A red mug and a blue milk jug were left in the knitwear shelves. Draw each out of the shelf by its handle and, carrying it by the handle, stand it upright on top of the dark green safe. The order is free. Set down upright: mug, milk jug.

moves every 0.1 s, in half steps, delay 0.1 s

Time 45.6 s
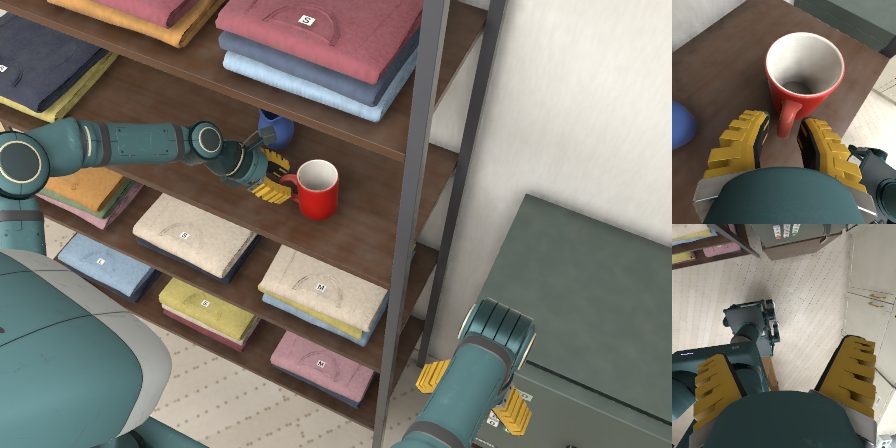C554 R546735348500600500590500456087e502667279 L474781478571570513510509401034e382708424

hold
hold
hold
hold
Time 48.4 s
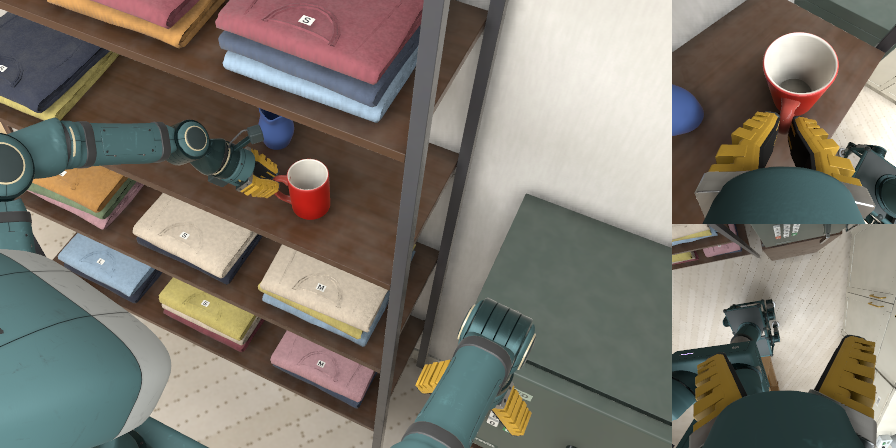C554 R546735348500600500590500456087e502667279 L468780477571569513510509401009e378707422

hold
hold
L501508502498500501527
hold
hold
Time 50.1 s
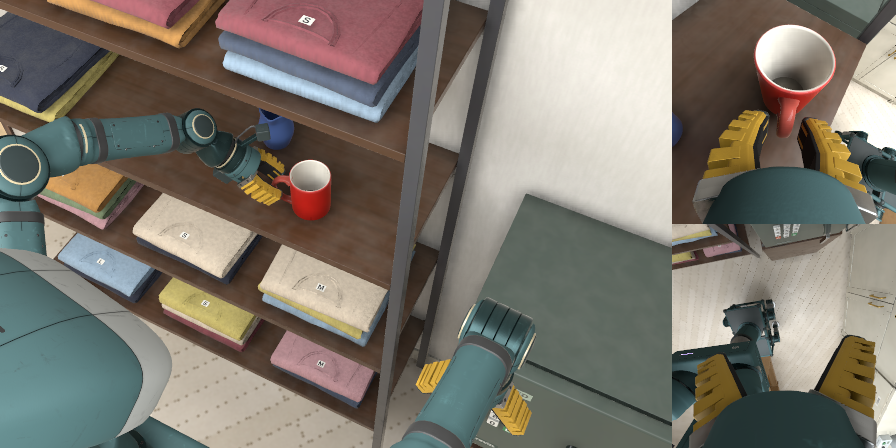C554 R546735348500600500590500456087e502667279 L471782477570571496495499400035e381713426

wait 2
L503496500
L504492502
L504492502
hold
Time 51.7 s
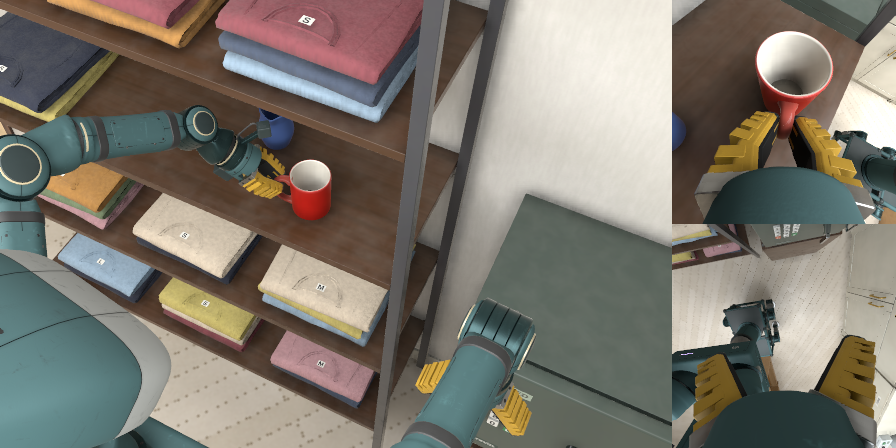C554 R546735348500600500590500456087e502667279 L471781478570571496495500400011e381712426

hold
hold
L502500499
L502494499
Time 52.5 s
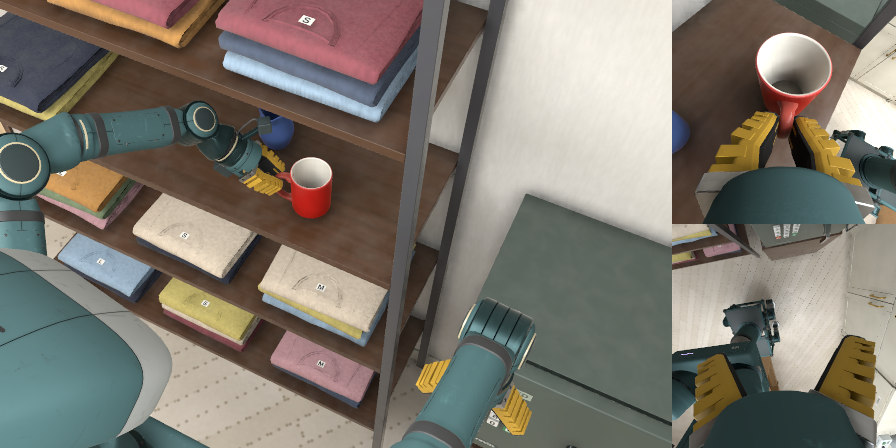C554 R546735348500600500590500456087e502667279 L471776478570572496495500400011e381709425

L498484501
hold
L500496500
hold
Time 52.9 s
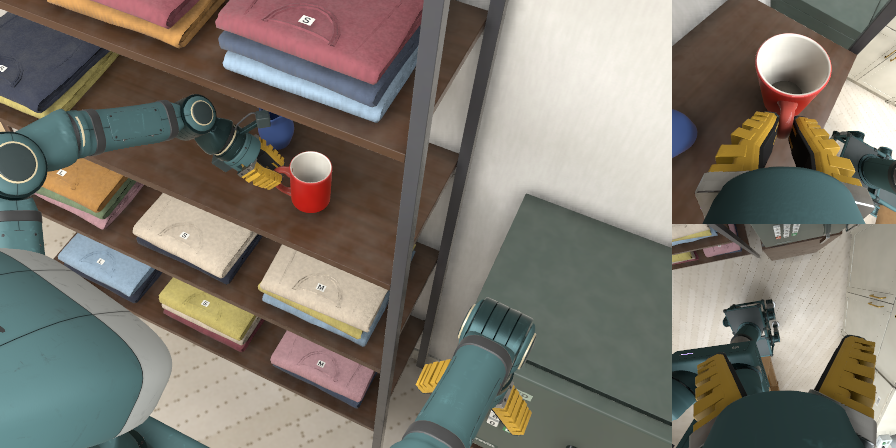C554 R546735348500600500590500456087e502667279 L471774478570571496495500400011e381709424

hold
L503496488
L509494471
L516490450
L521488433500502497500
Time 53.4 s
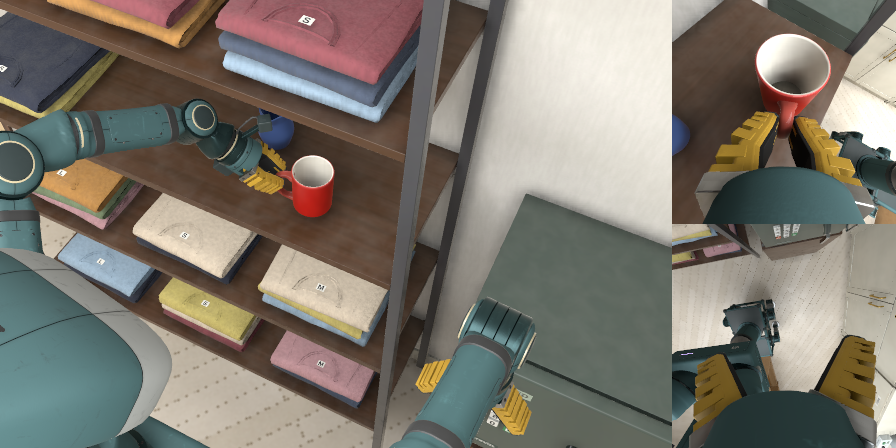C554 R546735348500600500590500456087e502667279 L472774474570571496495500400011e381707423

L527486414
L532484401499504498500
L533482395
L533482395
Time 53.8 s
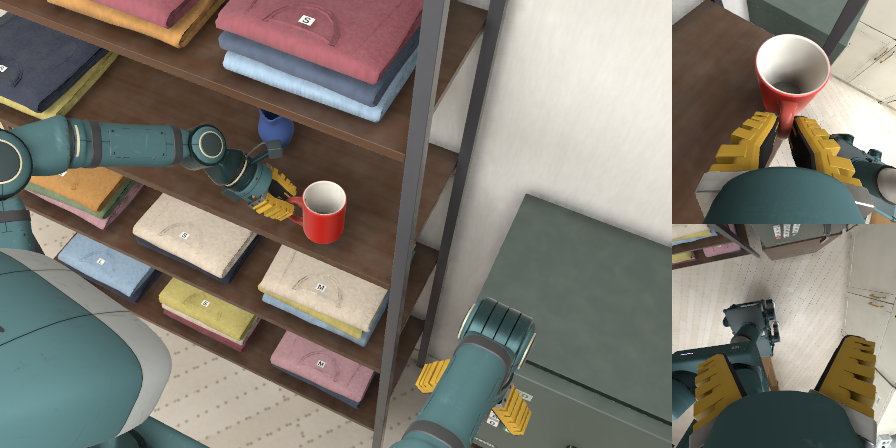C554 R546735348500600500590500456087e502667279 L479771456570571495493500400011e380699418

L533482395499502498500
L533482395499504498500
L535484397
L537484400
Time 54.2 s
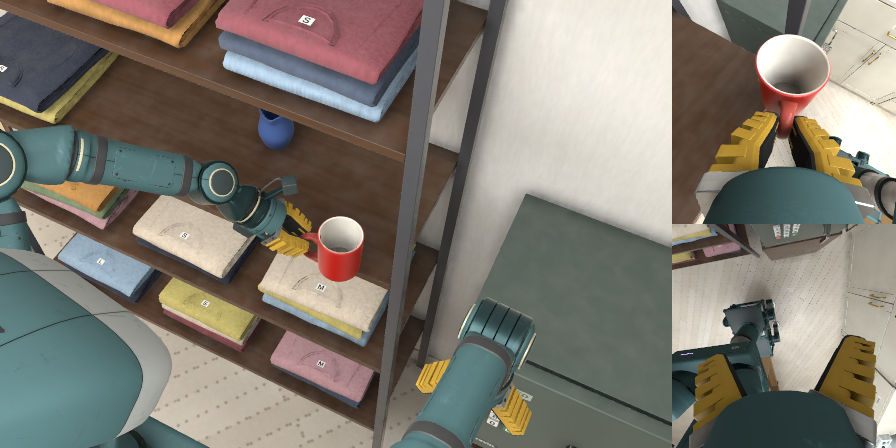C554 R546735348500600500590500456087e502667279 L486767434570571494492499400011e383691411

L548486409500502500500
L560492425
L577498443
L589502459500500497500
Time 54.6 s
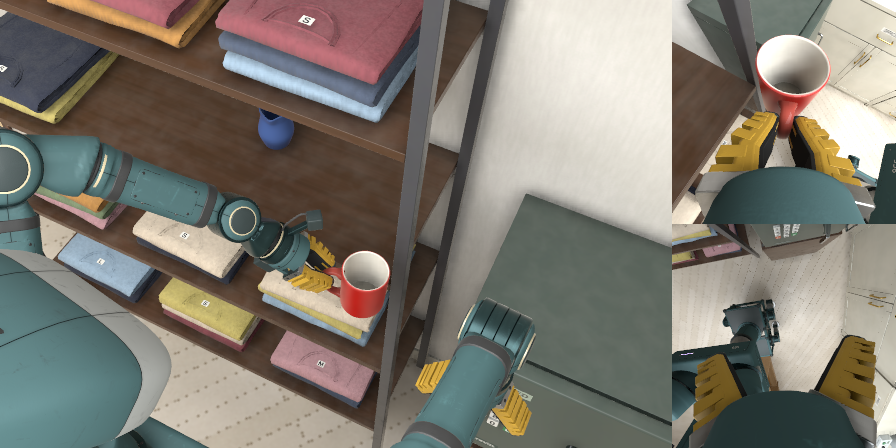C554 R546735348500600500590500456087e502667279 L500766415570571493491499400011e397683406

L598504469500498497500
L606506473500496497500
L610506478
L608506479500496497500
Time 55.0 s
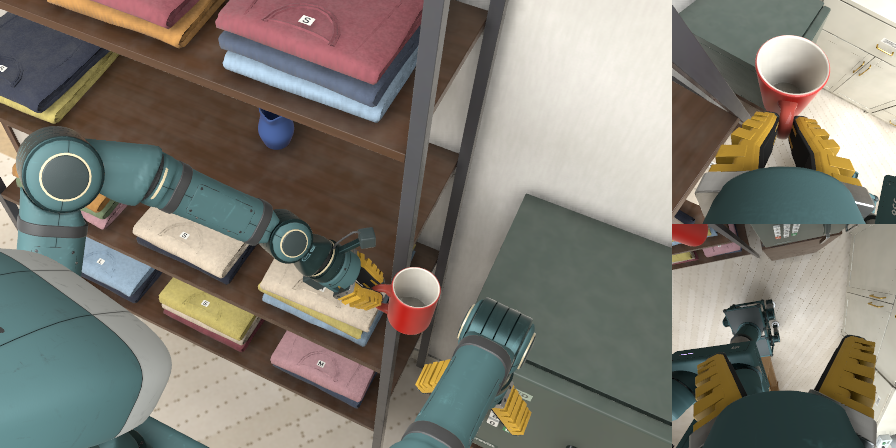C554 R546735348500600500590500456087e502667279 L521767409570571494492499400011e418684404

L610506478
L607506478
L605508479500496497500
L607508481
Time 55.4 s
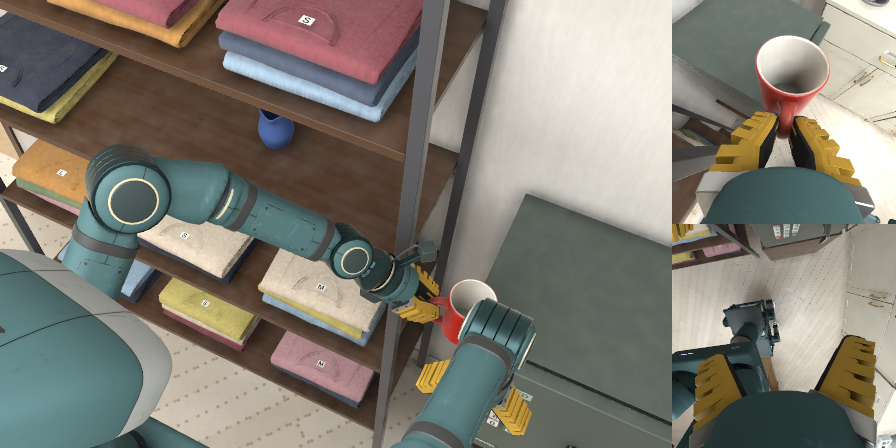C554 R546735348500600500590500456087e502667279 L541769405571571495493499400011e434687400

L606510486
L609512494
L605518506500498497500
L605522516
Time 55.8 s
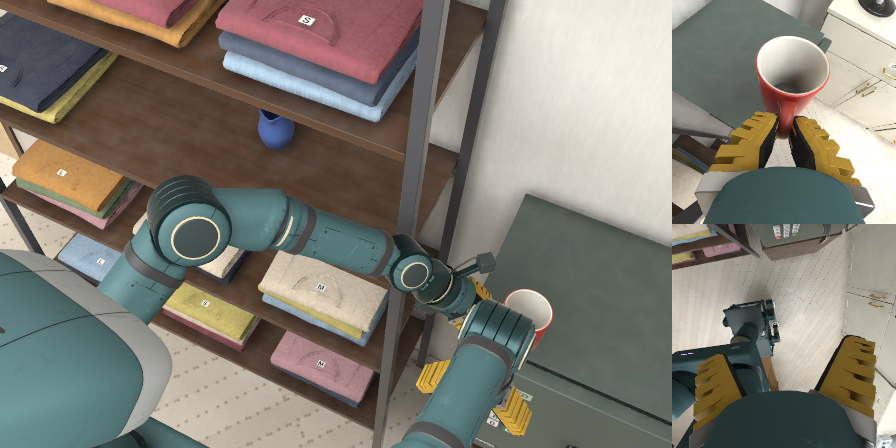C554 R546735348500600500590500456087e502667279 L564772402571570496495499400011e453696394

L599526528
L596528532500500497500
L584524531
L569520527500500497500
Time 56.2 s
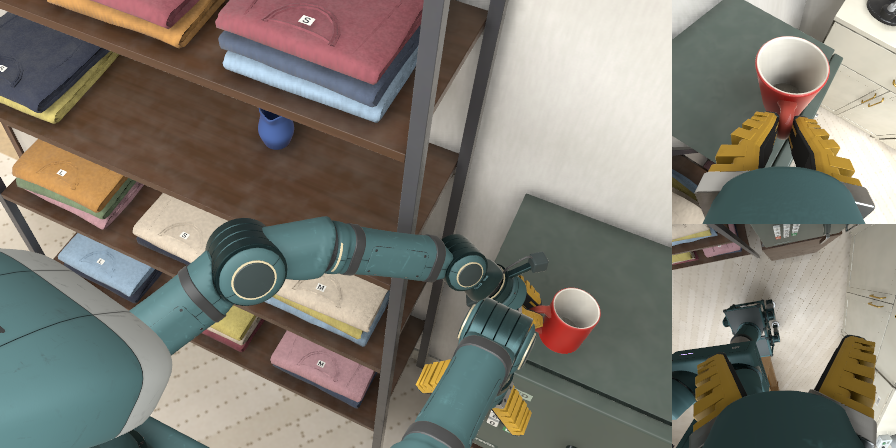C554 R546735348500600500590500456087e502667279 L585778407571571496495499400011e470714390

L553514523
L540512518
L524506513
hold
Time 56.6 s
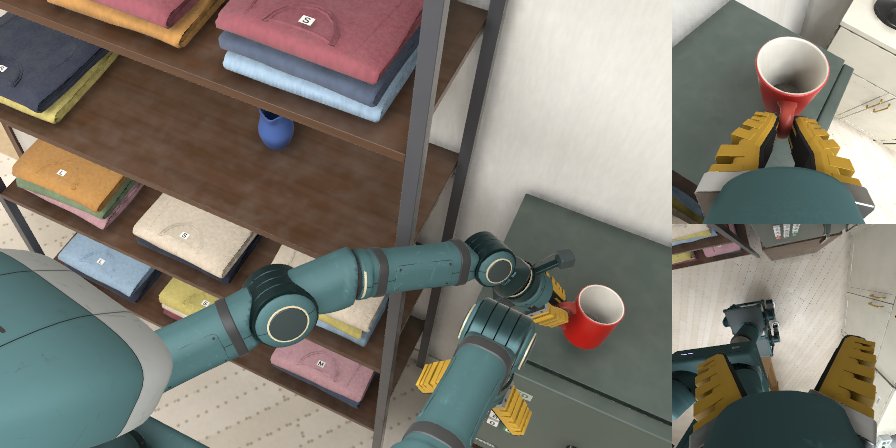C554 R546735348500600500590500456087e502667279 L595781411571570496495500400011e481739384

hold
L500498503
hold
hold
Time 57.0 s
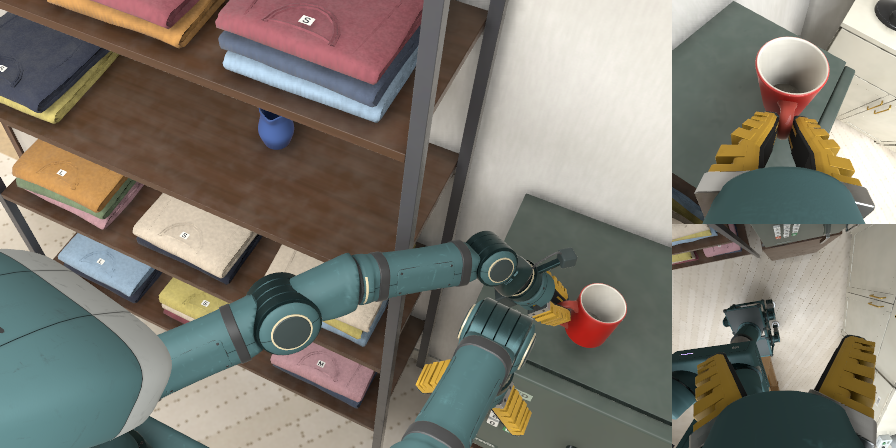C554 R546735348500600500590500456087e502667279 L596781411571570496495500400011e482740384

L498506501500500497500
L498514501499500496500
L498524501499500496500
L497530500499500496500
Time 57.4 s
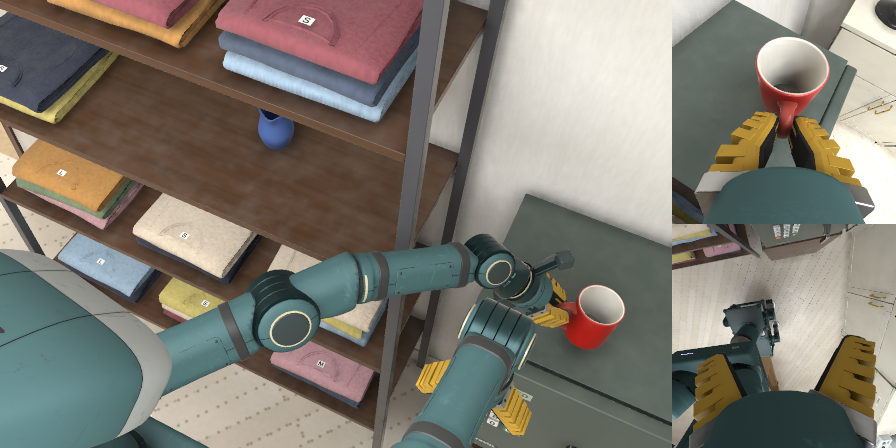C554 R546735348500600500590500456087e502667279 L595783411572569496495500400011e481740385

L497530500499500496500
L498524501
L501516502500500497500
L500508500
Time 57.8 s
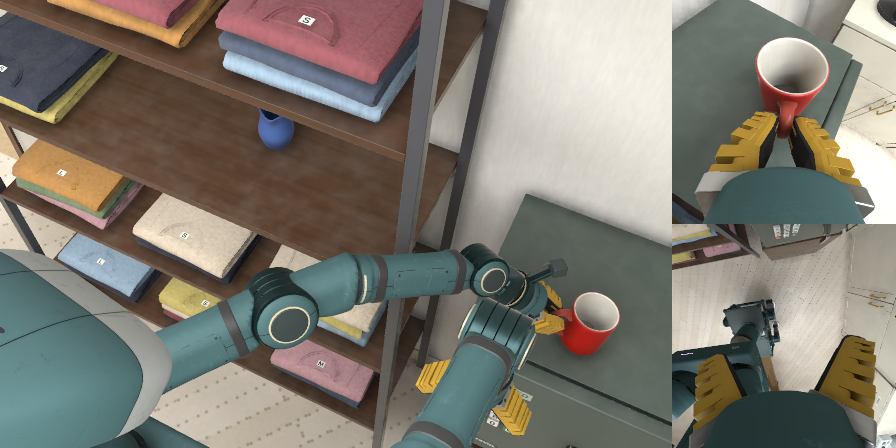C554 R546735348500600500590500456087e502667279 L595789411573568496495499400011e480741387

hold
hold
hold
L502502499500500503527
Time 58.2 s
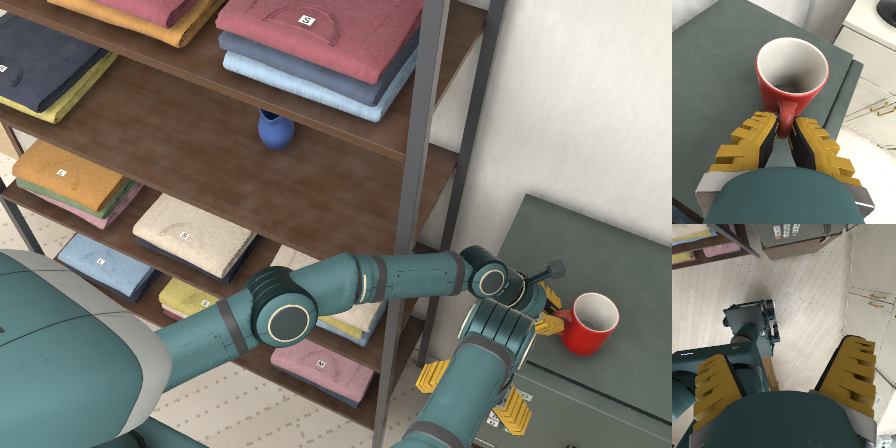C554 R546735348500600500590500456087e502667279 L595790411574567496495500400011e480741387

hold
hold
hold
hold
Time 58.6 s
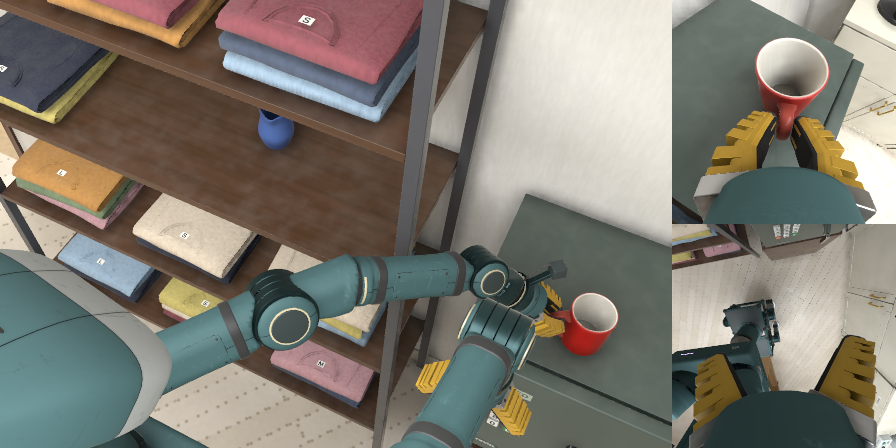C554 R546735348500600500590500456087e502667279 L595790411574568496495499400028e480742387

hold
L496498501
L491494501
L485482503
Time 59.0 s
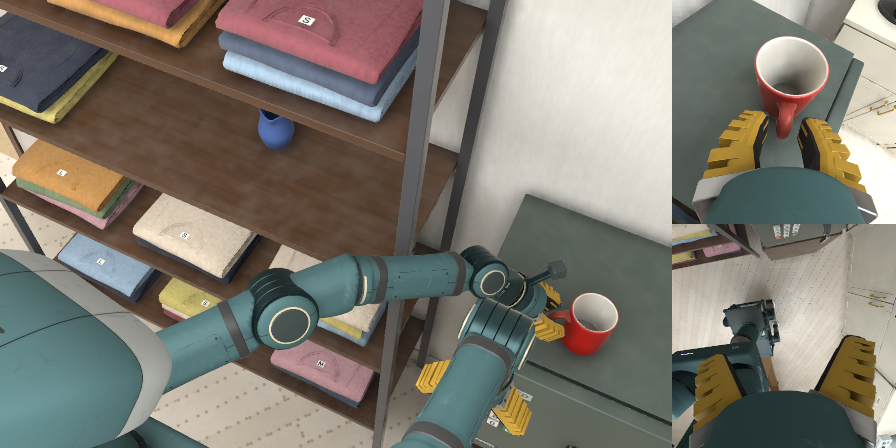C554 R546735348500600500590500456087e502667279 L595790411574568496495500400035e480741387

L477472502
L472458503
L471446501
L477446502
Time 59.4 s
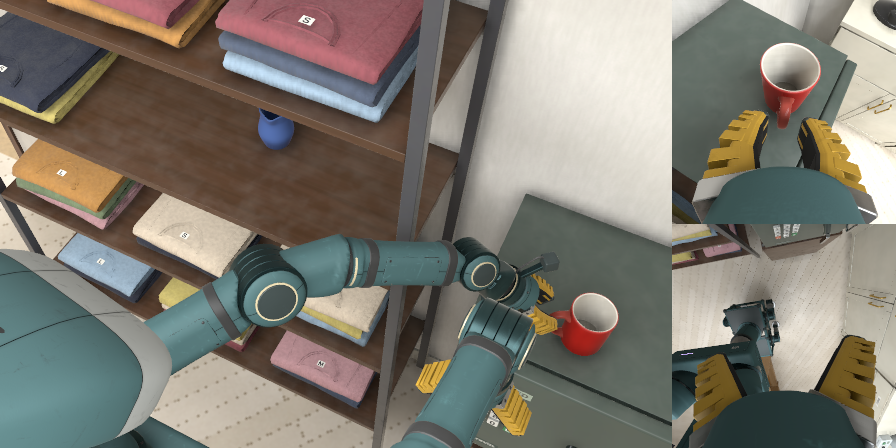C554 R546735348500600500590500456087e502667279 L590783412574567496495500400035e476730390

L484456502
L491474501
L497488500
L500496500
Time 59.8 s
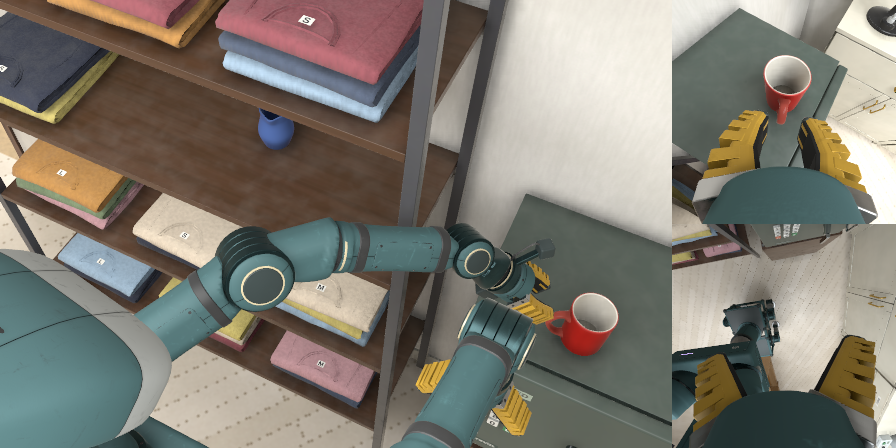C554 R546735348500600500590500456087e502667279 L587775412574568496495499400035e472721392

hold
hold
L489500495500498500540
L475498486498494501540
L454494474496488505540
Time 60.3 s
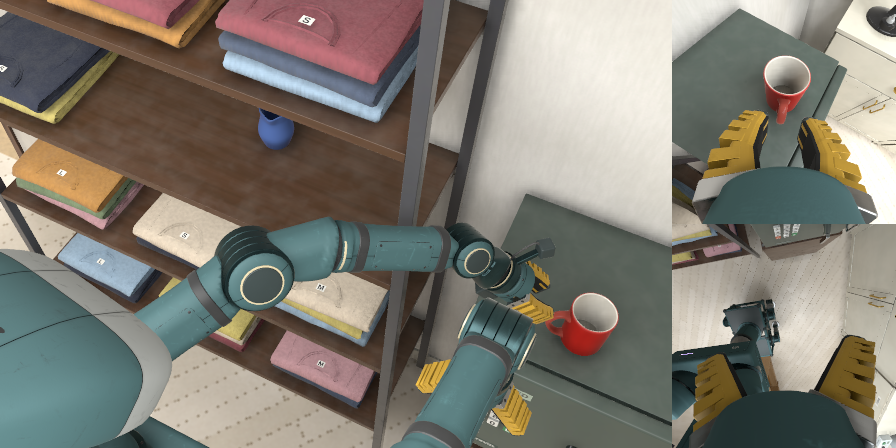C554 R546735348500600500590500456087e502667279 L586775411574568496495499400035e472720392

L434490463493484507540
L418488453493480510532
L407490449491476511500
L401488443491474511500
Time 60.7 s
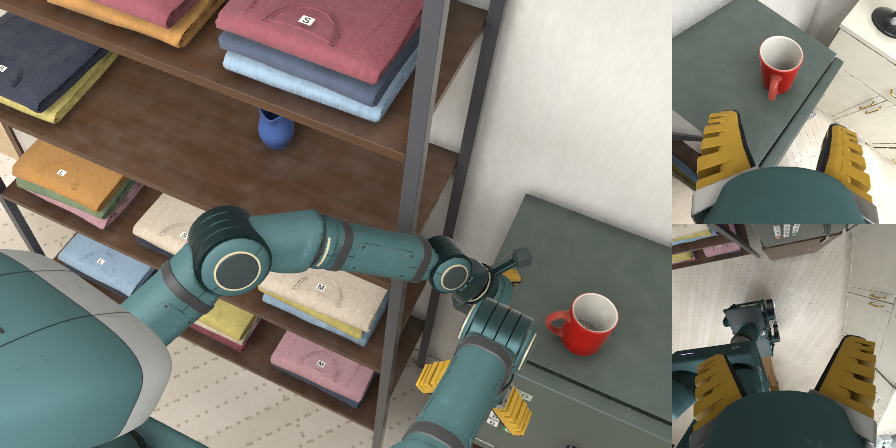C554 R546735348500600500590500456087e502667279 L571773403570571502508495400077e462698384

L400488446491474511500
L402488459494476512500
L403490478494478509500
L406490503495484506500
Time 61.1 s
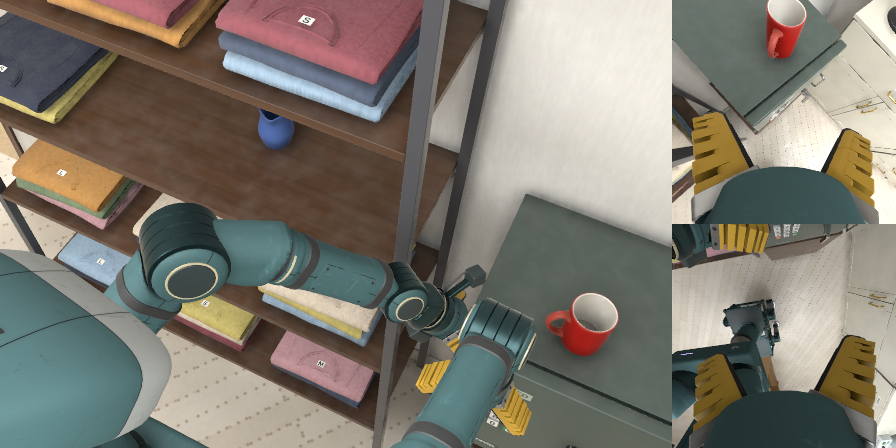C554 R546735348500600500590500456087e502667279 L553771394565576509525491404087e455685374

L407490527496488505500
L411490551498492504500
L410490567500494503500
L413490572501496502500
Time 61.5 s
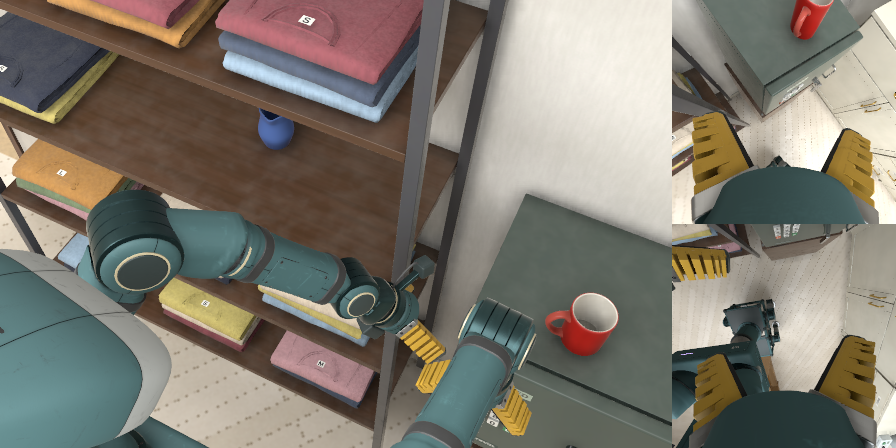C554 R546735348500600500590500456087e502667279 L533769398561578513534489407087e442676373

L413490572500496500500
L410490574500496500500
L411490571500496500500
L411492571502496499500
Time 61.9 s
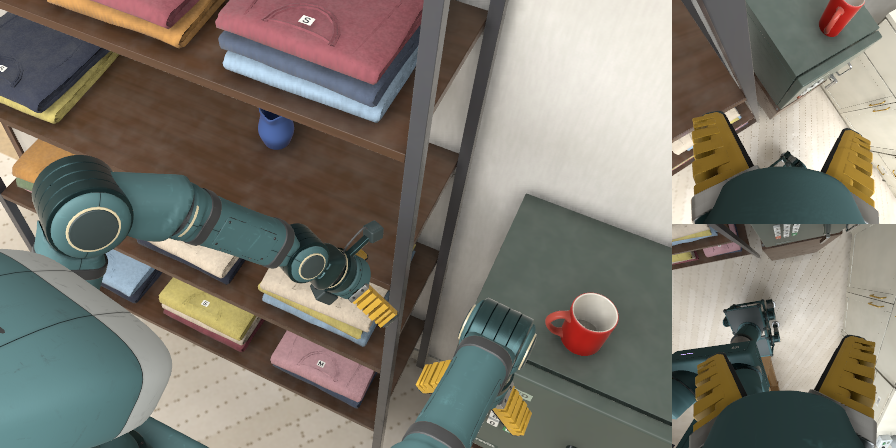C554 R546735348500600500590500456087e502667279 L515766412561578516537489408087e425673383

L413490572502496499500
L417492576502496499500
L423494577502496499500
L431498586502494499500
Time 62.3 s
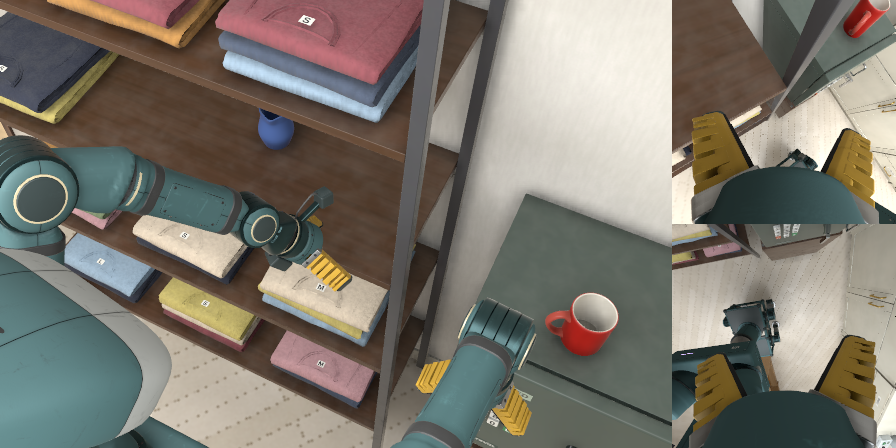C554 R546735348500600500590500456087e502667279 L496764427561577518540490409087e408673391

L440500592503492498500
L447504602507490495500
L452506605508490497500e473526534
L456506607508490497500e477528536
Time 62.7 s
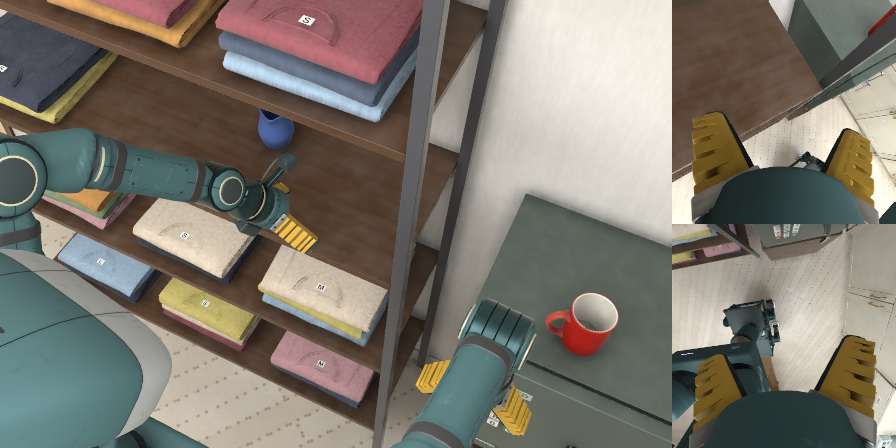C554 R546735348500600500590500456087e502667279 L482764449562575525545492411087e395678400

L458506606508490494500e476532539
L456506607508490494500e473536541
L457508605508490494500
L458506606508490494500
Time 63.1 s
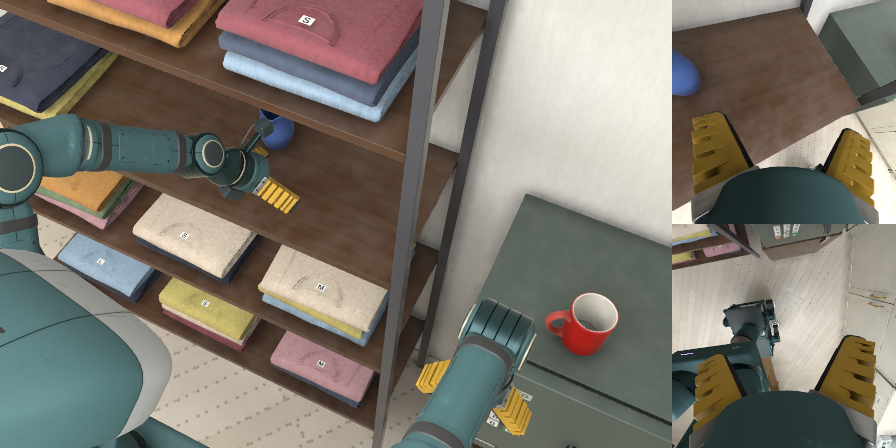C554 R546735348500600500590500456087e502667279 L472766471562572533551495414087e390686408

L458506606507490495500
L456506607508488497500
L457506602509490496500
L461506594508490494500
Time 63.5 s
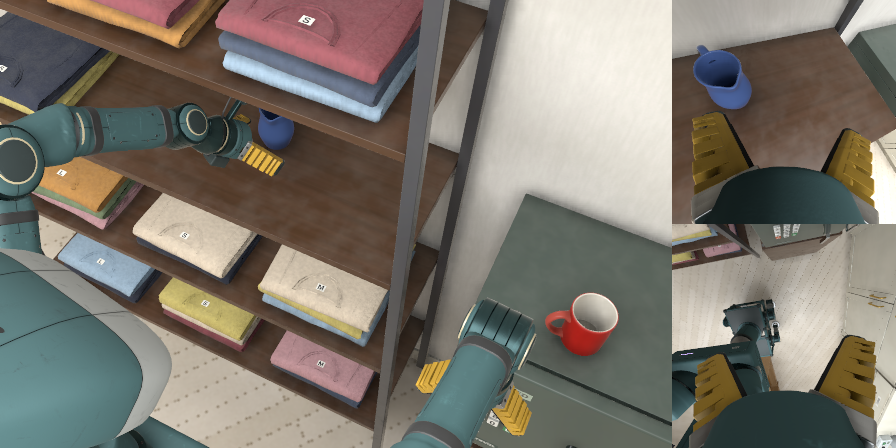C554 R546735348500600500590500456087e502667279 L463767493561568541557498418087e386695416

L466506580507492495500
L477504558505494497500
L487500536503496498500
L493500517
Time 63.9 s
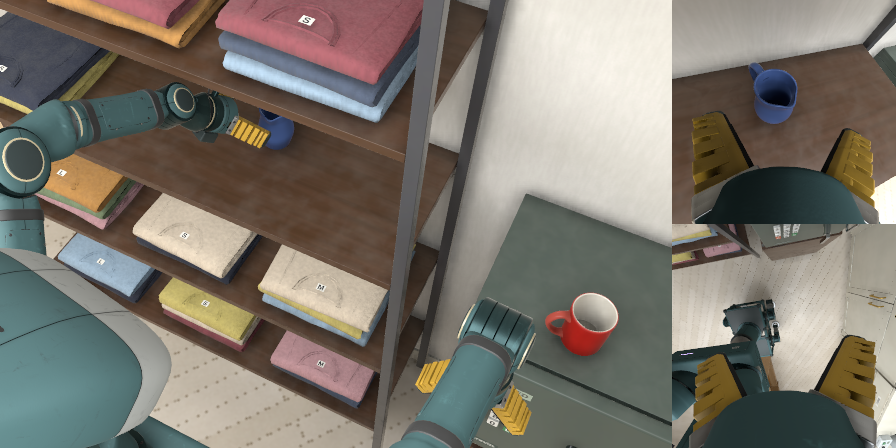C554 R546735348500600500590500456087e502667279 L457768508561564546561500421087e385702421

hold
hold
hold
hold
L506506505
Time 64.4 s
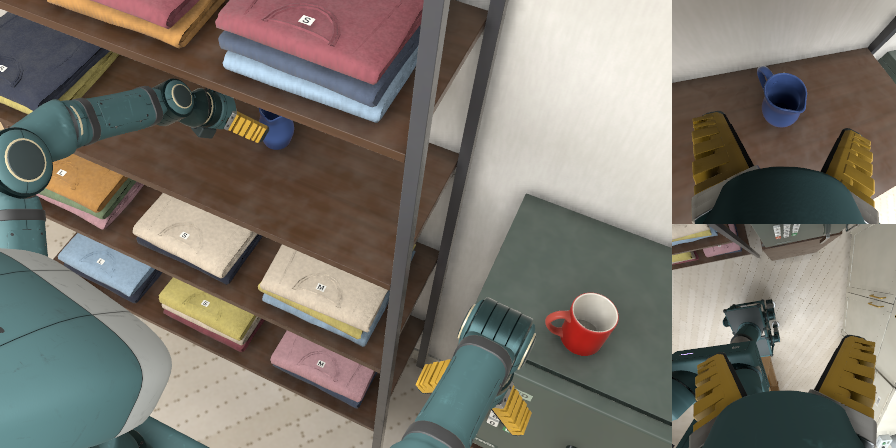C554 R546735348500600500590500456087e502667279 L456768510561564547561500421087e385703421

L515514511
L527526520
L533534526
L533536526501498502500
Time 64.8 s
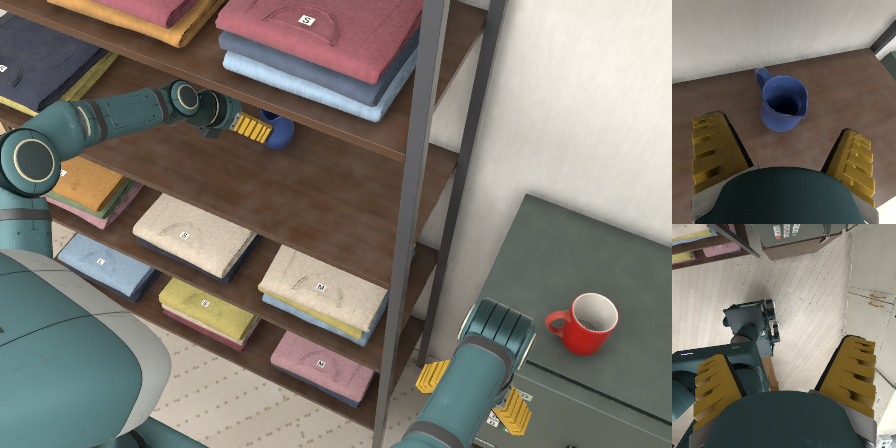C554 R546735348500600500590500456087e502667279 L460772513561564547561500421087e389708425

L529532524
L528528522
L525528521500500500500
L520522515
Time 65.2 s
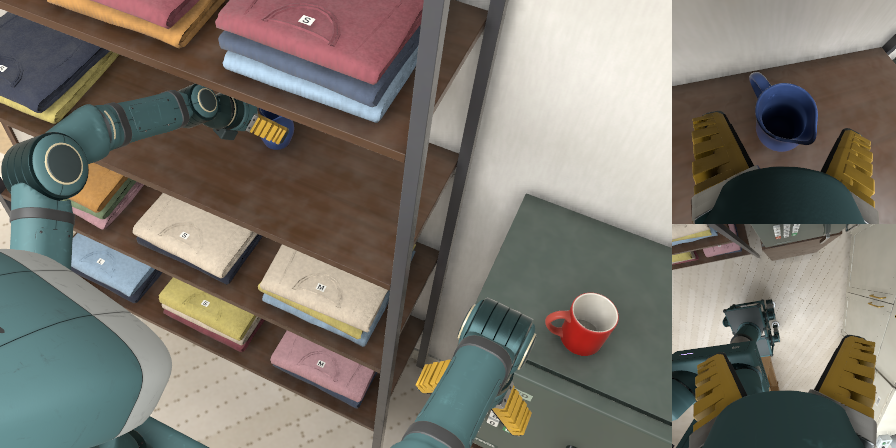C554 R546735348500600500590500456087e502667279 L465778517560564548562500422087e395713428

L513514508
L505506504
hold
hold
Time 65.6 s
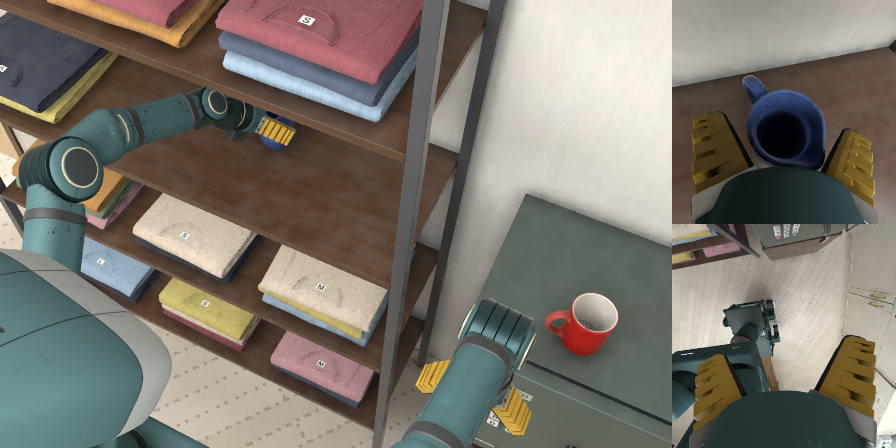C554 R546735348500600500590500456087e502667279 L469781519560564548562500421087e398717430

hold
L500498500500500500460
L502498499500500500460
L500500500500500500460
L500502500500500500460
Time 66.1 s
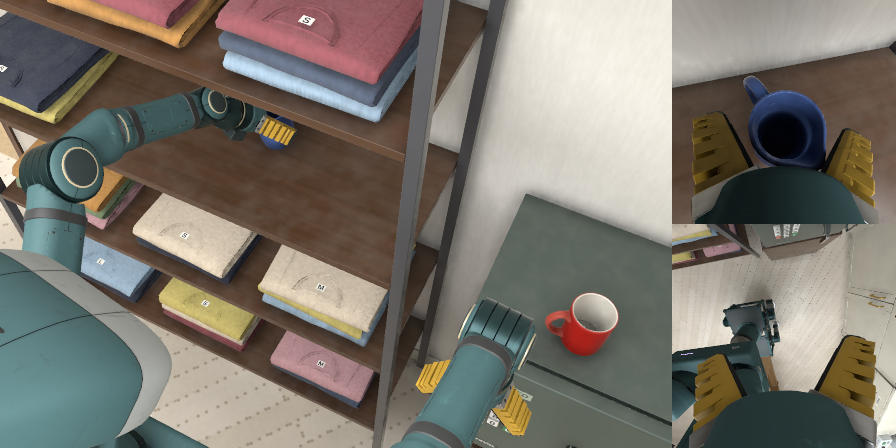C554 R546735348500600500590500456087e502667279 L469781520560564548562500422078e398717430

L498502501500500500472
hold
L501502502500498500500
L500502500500494500500
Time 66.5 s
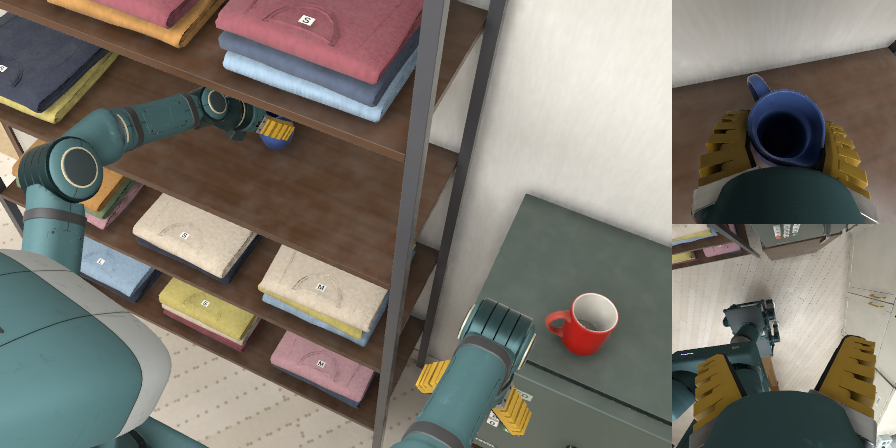C554 R546735348500600500590500456087e502667279 L468781519560564548562500422060e398717430

L500502500500488500500
L500502500498482501500
L499502498498476501500
L498504497498472501500
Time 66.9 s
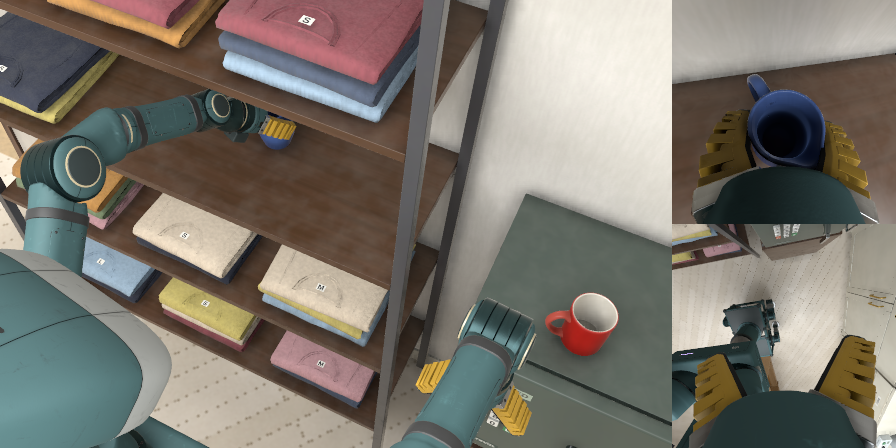C554 R546735348500600500590500456087e502667279 L469781519556564552568500427060e400714429

L498504497498468501500
L499504496498468501500
L498504497498468501500
L498504497497466500500
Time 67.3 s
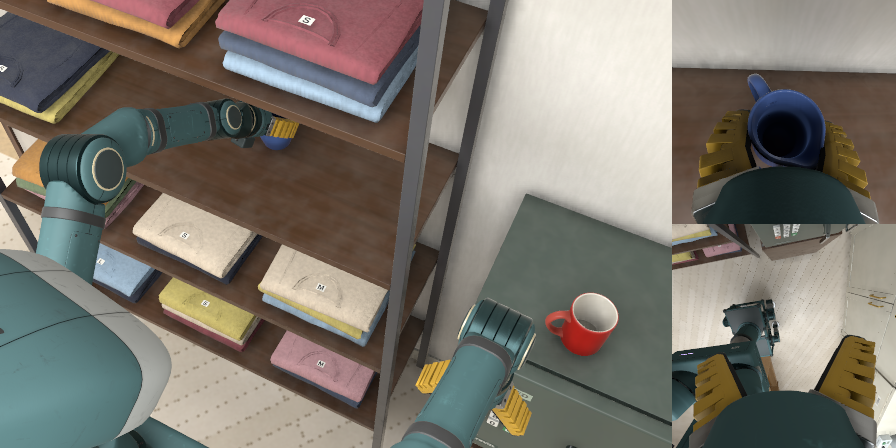C554 R546735348500600500590500456087e502667279 L468781519544564563582500443060e411707424

L498504497497466500500
L499504496498466501500
L500506497498466501500
L500506497498466501500
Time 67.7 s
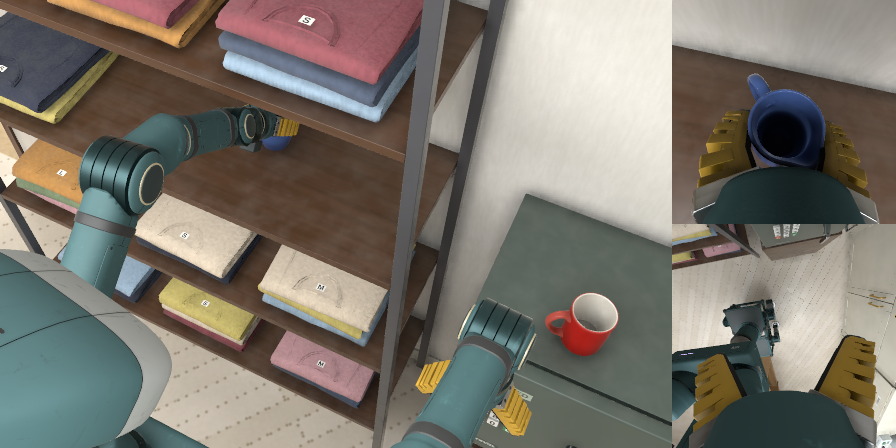C554 R546735348500600500590500456087e502667279 L468781518526564572594500467060e434704415

L499506496497466500500
L499504496497466500500
L499504496498468501500
L502504496500468500500
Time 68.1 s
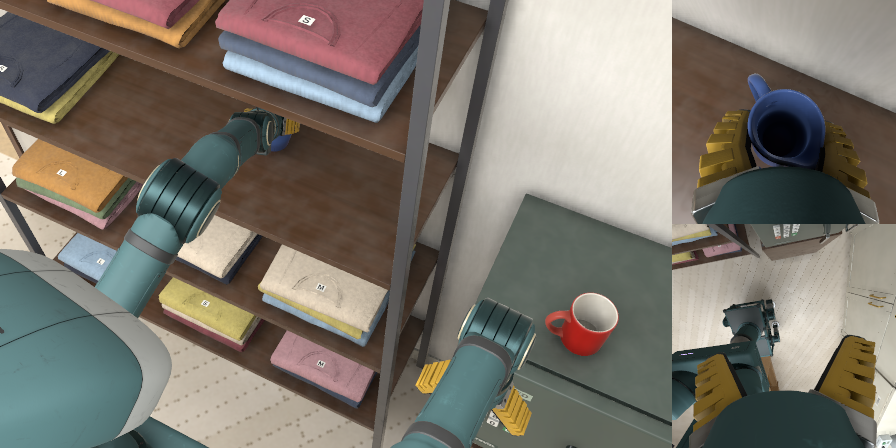C554 R546735348500600500590500456087e502667279 L467781518510564576599500487060e449708409

L502504496500466500500
L502504496498466501500
L502504496500466500500
L502502496500468500500
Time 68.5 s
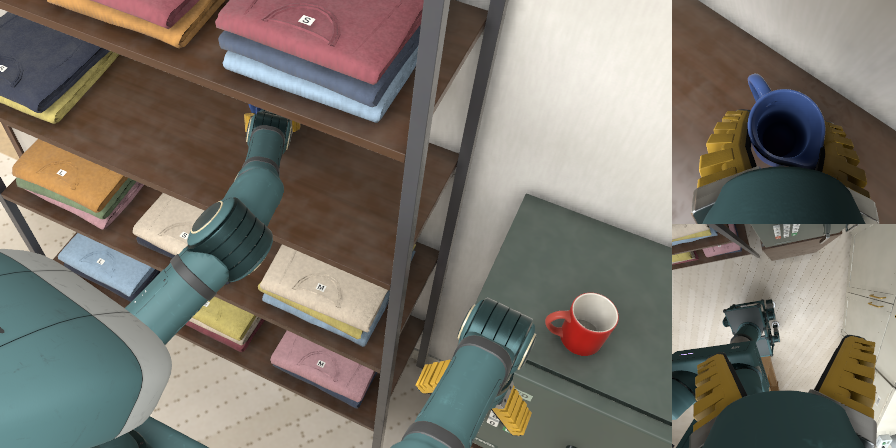C554 R546735348500600500590500456087e502667279 L467781517489564576599500514060e468724400

L500502497499468498500e530570491
L500502497499466498500
L500502497500468500500
L500502497500468500500
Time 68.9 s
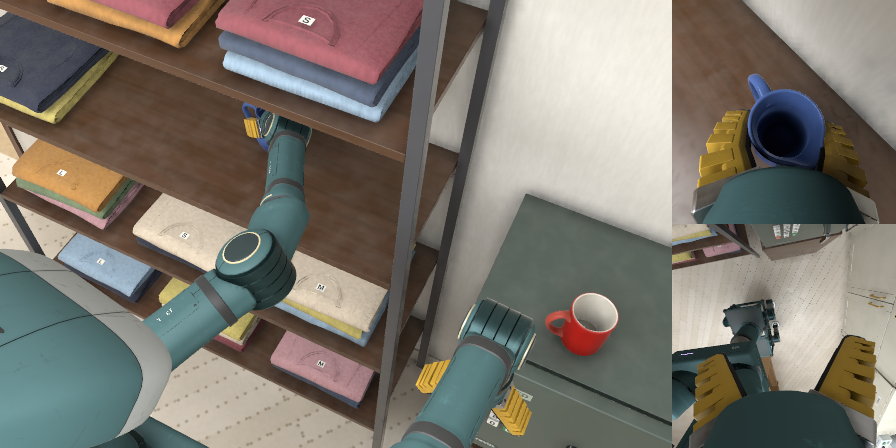C554 R546735348500600500590500456087e502667279 L467781517474564572594499534060e472735399

L499502498500468500500
L499502498498468501500
L499502498498470501500
L499502498500472500500
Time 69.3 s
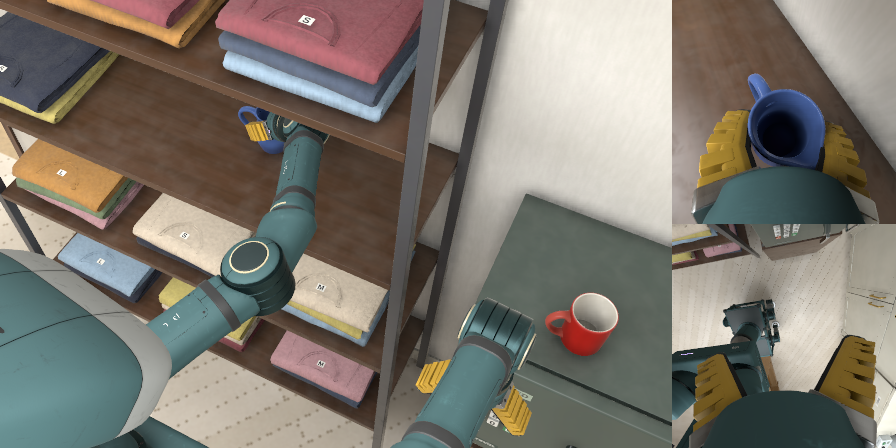C554 R546735348500600500590500456087e502667279 L467781516458564564584500555060e471743402

L498502497499478498500
L499502498499484498500
hold
hold
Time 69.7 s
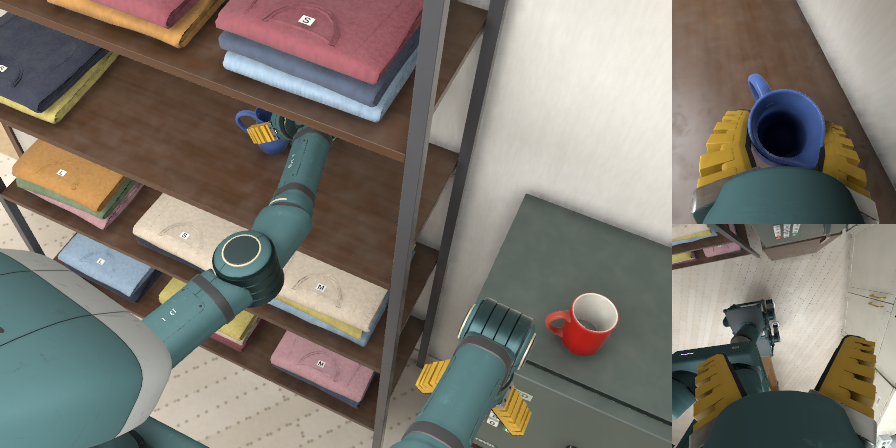C554 R546735348500600500590500456087e502667279 L467781516447564556573500568060e466747408

hold
L500502500499500498526
hold
hold
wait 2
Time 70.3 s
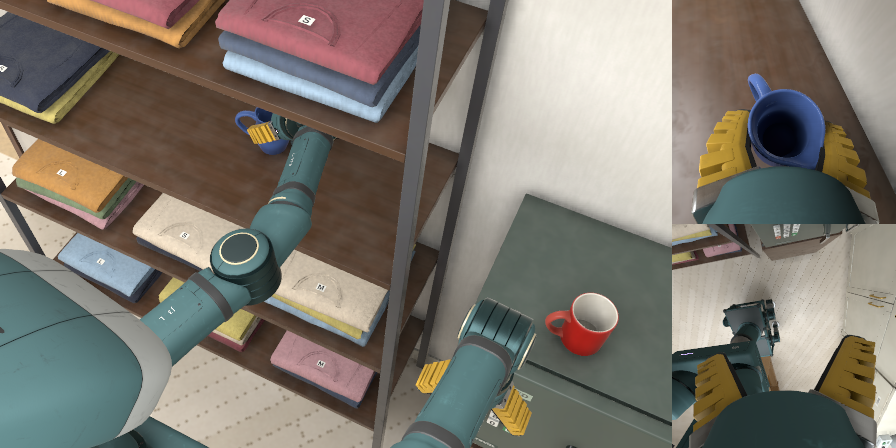C554 R546735348500600500590500456087e502667279 L467781516447564556573500568063e466747408

L500500500500500500500
hold
L500500500
L502498499
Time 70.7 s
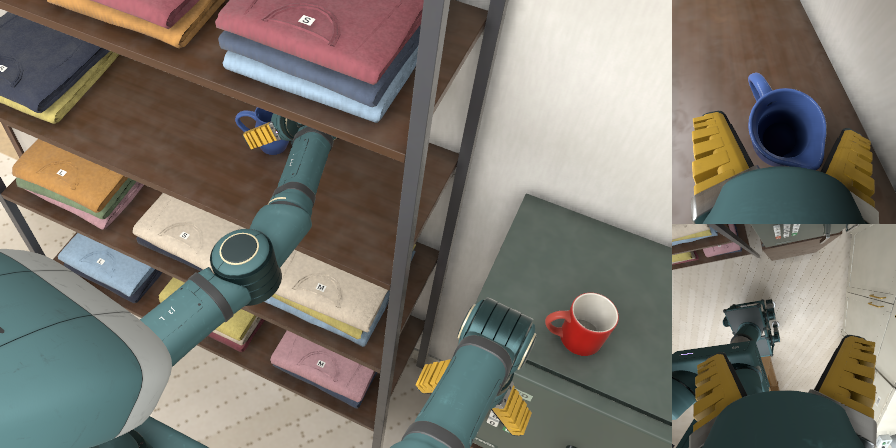C554 R546735348500600500590500456087e502667279 L467781516447564556573500569087e466747408

L505494497
L510488490
L516480481
L523472477
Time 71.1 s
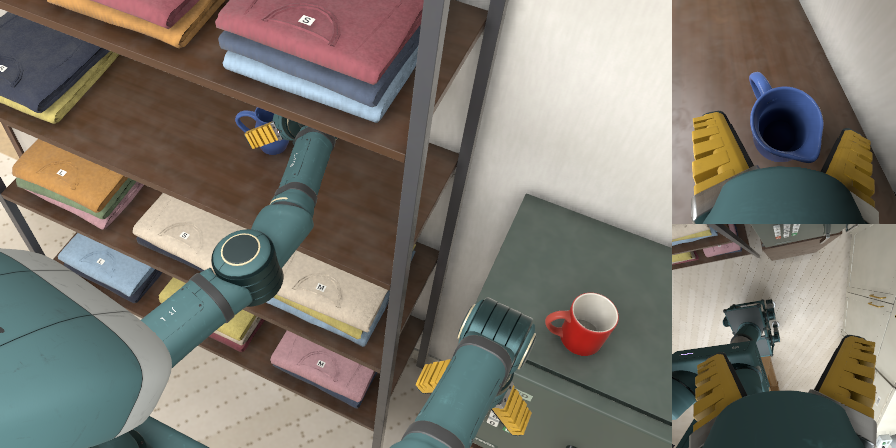C554 R546735348500600500590500456087e502667279 L469779514448564556573500568087e467746408

L523468474
L525464473
L526456471
L524458475
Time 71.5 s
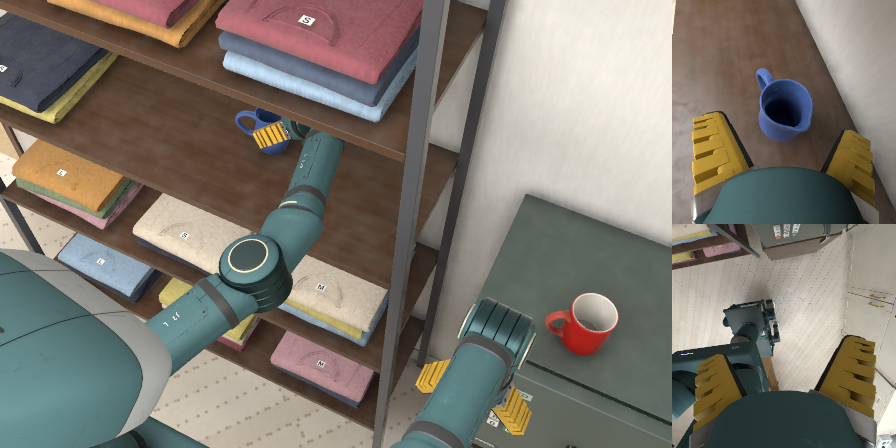C554 R546735348500600500590500456087e502667279 L474772509448564556573500568087e471742403

L518468480
L507484490
hold
L500498500
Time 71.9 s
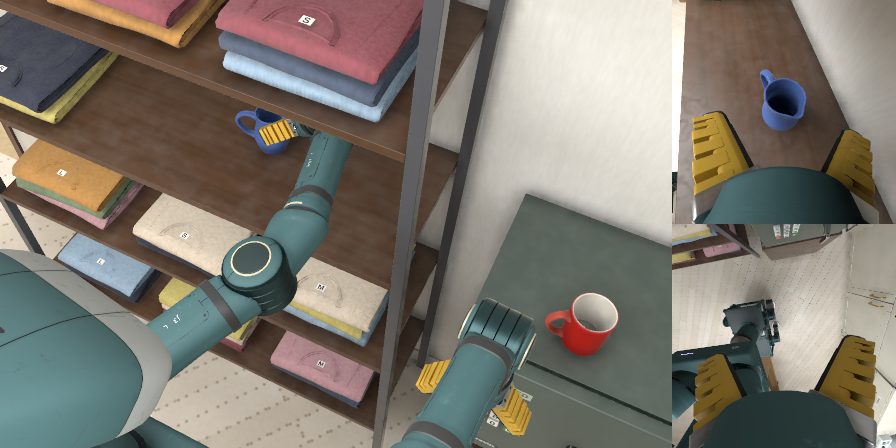C554 R546735348500600500590500456087e502667279 L477767505448564556573500568087e472739399

hold
L500500500
L497502500500502500460
L494502499499506498460
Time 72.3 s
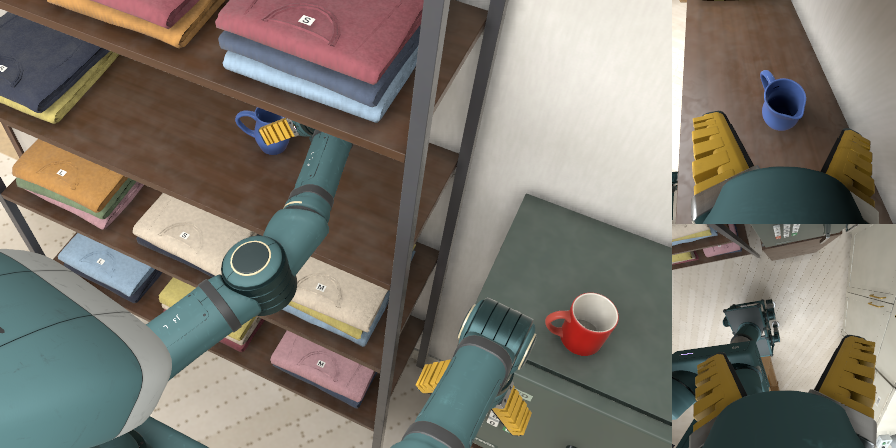C554 R546735348500600500590500456087e502667279 L477767505448564556573500568087e472739399

L490500497497512500460e514492475
L484500494497520500460e520482463
L478502493497528500471e522472455
L470502492494534499500e516458457
